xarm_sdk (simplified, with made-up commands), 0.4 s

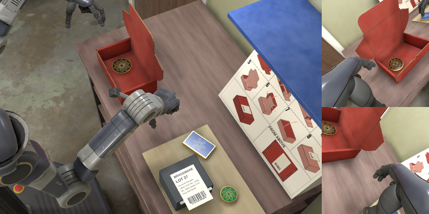R 487 -91 868, 4 -2 -100, 82 57 2, 71, tips 15 4 125, 24 90 125, 6 91 125, -10 40 66, -21 39 60. L 406 335 906, -8 -24 -97, -94 34 0, 96, tips 15 12 123, 23 -106 124, 6 -106 125, -10 -40 66, -22 -39 59. Base. Camera 210 -648 1878, 24 48 -84, 90 -45 0
right.set_servo_cartesian([486.5, -90.8, 867.9, 178.9, 2.0, 124.7])
right.set_gripper_position(632)
right.move_thumb(14.8, 3.8, 124.6)
right.move_index(23.8, 89.9, 125.4)
right.move_middle(6.2, 90.5, 125.5)
right.move_ring(-9.8, 40.1, 66.2)
right.move_little(-21.0, 38.7, 59.5)
left.set_servo_cartesian([405.7, 334.9, 906.3, -179.7, -14.7, -109.9])
left.set_gripper_position(850)
left.move_thumb(15.2, 12.1, 122.8)
left.move_index(23.5, -105.6, 124.3)
left.move_middle(6.4, -106.2, 124.9)
left.move_ring(-9.9, -40.1, 66.1)
left.move_little(-21.6, -39.4, 59.2)
base.move(0.0, 0.0, 0.0)

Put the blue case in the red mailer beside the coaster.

right.set_servo_cartesian([540.1, -162.2, 846.7, 179.5, 3.0, 118.6])
right.set_gripper_position(633)
right.move_thumb(14.5, 3.6, 124.4)
right.move_index(23.8, 90.3, 125.1)
right.move_middle(6.2, 90.4, 125.5)
right.move_ring(-10.6, 40.2, 65.9)
right.move_little(-20.7, 38.7, 59.5)
left.set_servo_cartesian([405.8, 334.8, 906.2, -179.7, -14.7, -109.9])
left.move_thumb(15.2, 12.2, 123.6)
left.move_index(23.4, -105.6, 124.4)
left.move_middle(6.4, -106.1, 124.8)
left.move_ring(-9.9, -40.2, 65.9)
left.move_little(-21.1, -39.4, 58.4)
